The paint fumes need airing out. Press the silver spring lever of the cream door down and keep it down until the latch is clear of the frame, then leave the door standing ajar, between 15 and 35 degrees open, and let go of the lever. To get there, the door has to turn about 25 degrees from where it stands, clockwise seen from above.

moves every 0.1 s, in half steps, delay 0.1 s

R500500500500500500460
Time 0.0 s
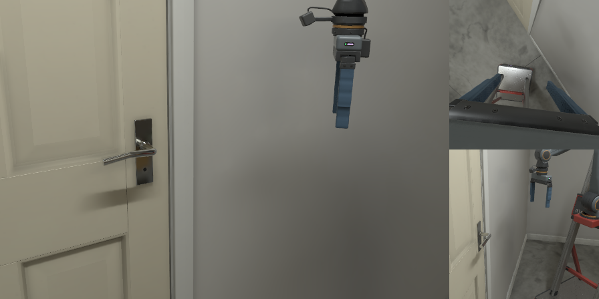C517 R563562503500600500518500598128e655459460

R488502498505496503460
R469508495513490506460
R450512490522484511500
R437516487528482514460
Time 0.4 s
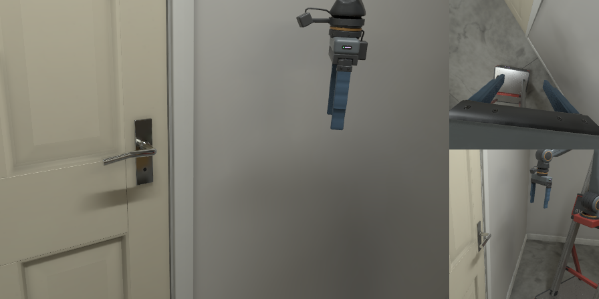C517 R559563502497600507513494599096e654459460

R433514488529480516476
R431516486529478516500
R431514486529478516500
R431514484531478517500
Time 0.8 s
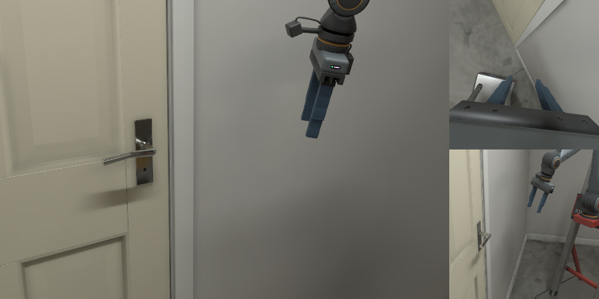C517 R545566500485595526500473596064e652459461

R431512486531478517500
R431512486529480516500
R429512485529480516500
R429512483529478516500
